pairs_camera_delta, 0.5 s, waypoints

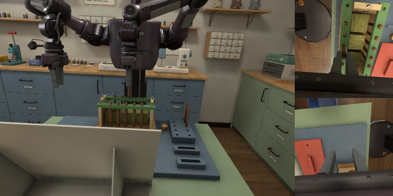R -362 -60 713, -5 94 33, 2 -33 94, 36. L -82 -65 773, -5 94 33, -2 33 -94, 9. Base. Camera 409, 5 -94 -33

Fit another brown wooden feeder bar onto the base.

R: position x=+1 y=+0 z=+0 rotation rx=+0.0 ry=-0.7 rz=+0.0 | L: position x=-2 y=+45 z=+16 rotation rx=+0.1 ry=-0.1 rz=+0.0 grip=-9 | base forward=+0 left=+0 turn_left=+0.0
